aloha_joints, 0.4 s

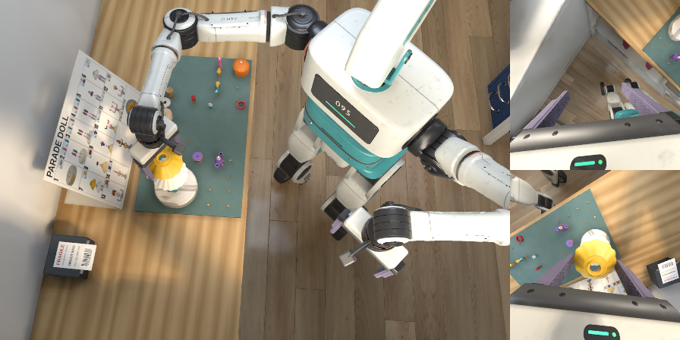R joints 90 45 -80 84 -91 100 -59, 527 -277 254, 0 0 -100, 99 13 0, 101. L joints -18 133 41 113 -47 87 -136, 357 258 403, 0 0 -100, 0 -100 0, 128. Torso joints 392. Base. Camera 663 206 1436, -24 -23 -94, -73 69 2
[-0.312, 2.327, 0.716, 1.975, -0.812, 1.520, -2.365, 1.00, 1.569, 0.783, -1.389, 1.461, -1.595, 1.751, -1.026, 0.79, 0.392, 0.000, 0.000, 0.000]

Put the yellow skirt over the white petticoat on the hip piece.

[-0.312, 2.326, 0.716, 1.974, -0.812, 1.520, -2.366, 1.00, 1.547, 0.785, -1.396, 1.468, -1.609, 1.723, -1.023, 0.75, 0.392, 0.000, 0.000, 0.000]
